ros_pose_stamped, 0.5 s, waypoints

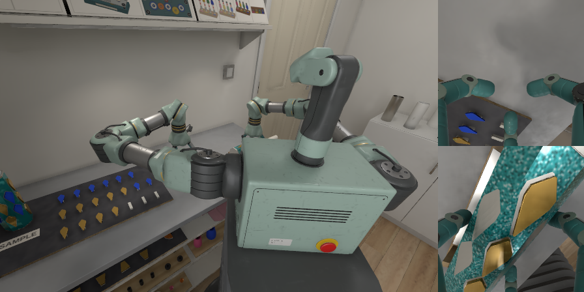R 574 20 72, -5 -4 -100, -77 -64 7, 102, tips 0 -62 147, 50 29 147, -50 29 147. L 413 371 101, 0 -1 -100, 12 -99 1, 43, tips 0 30 132, 26 -15 132, -25 -15 132. Base. Camera -335 196 659, 84 0 -54, 3 -100 5
right_pose: {position: {x: 0.5742, y: 0.0198, z: 0.0721}, orientation: {x: 0.904, y: -0.425, z: -0.015, w: 0.032}}
right_gripper: {position: 0.1017}
right_thumb: {thumb_x: 0.0000, thumb_y: -0.0621, thumb_z: 0.1467}
right_index: {index_x: 0.0496, index_y: 0.0286, index_z: 0.1468}
right_middle: {middle_x: -0.0496, middle_y: 0.0286, middle_z: 0.1468}
left_pose: {position: {x: 0.4133, y: 0.3706, z: 0.1009}, orientation: {x: 0.998, y: 0.061, z: 0.001, w: 0.004}}
left_gripper: {position: 0.0434}
left_thumb: {thumb_x: 0.0000, thumb_y: 0.0295, thumb_z: 0.1324}
left_index: {index_x: 0.0261, index_y: -0.0150, index_z: 0.1323}
left_middle: {middle_x: -0.0254, middle_y: -0.0151, middle_z: 0.1323}
base: {forward: 0.0000, left: 0.0000, turn_left: 0.000}

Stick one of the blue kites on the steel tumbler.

right_pose: {position: {x: 0.5746, y: 0.0196, z: 0.0711}, orientation: {x: 0.904, y: -0.425, z: -0.015, w: 0.031}}
right_gripper: {position: 0.0847}
right_thumb: {thumb_x: 0.0000, thumb_y: -0.0568, thumb_z: 0.1467}
right_index: {index_x: 0.0381, index_y: 0.0223, index_z: 0.1458}
right_middle: {middle_x: -0.0389, middle_y: 0.0220, middle_z: 0.1458}
left_pose: {position: {x: 0.3400, y: 0.4996, z: 0.0411}, orientation: {x: 0.962, y: 0.273, z: -0.002, w: 0.002}}
left_gripper: {position: 0.0442}
left_thumb: {thumb_x: 0.0000, thumb_y: 0.0294, thumb_z: 0.1324}
left_index: {index_x: 0.0270, index_y: -0.0157, index_z: 0.1322}
left_middle: {middle_x: -0.0255, middle_y: -0.0153, middle_z: 0.1324}
base: {forward: 0.0002, left: 0.0000, turn_left: 0.000}
